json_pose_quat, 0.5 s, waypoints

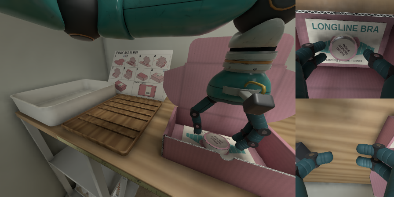R 391 -311 164, 24 5 -97, -17 98 1, 36, tips 0 -27 129, 12 26 131, -12 26 131. L 423 -41 68, 3 0 -100, 1 100 0, 65, tips 0 42 146, 12 -41 147, -12 -41 147. Base. Head 24 24. Camera 192 38 239, 84 37 -41, 41 -91 0
{"right": {"position": [0.391, -0.311, 0.164], "rotation": [0.125, -0.086, 0.988, 0.016], "gripper": 0.036, "thumb": [0.000, -0.027, 0.129], "index": [0.012, 0.026, 0.131], "middle": [-0.012, 0.026, 0.131]}, "left": {"position": [0.423, -0.041, 0.068], "rotation": [0.016, 0.004, 1.000, -0.002], "gripper": 0.065, "thumb": [0.000, 0.042, 0.146], "index": [0.012, -0.041, 0.147], "middle": [-0.012, -0.041, 0.147]}, "base": [0.000, 0.000, 0.000], "head": [0.419, 0.418]}

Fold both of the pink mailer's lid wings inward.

{"left": {"position": [0.415, -0.032, 0.131], "gripper": 0.067, "index": [0.012, -0.042, 0.147]}, "head": [0.417, 0.418]}
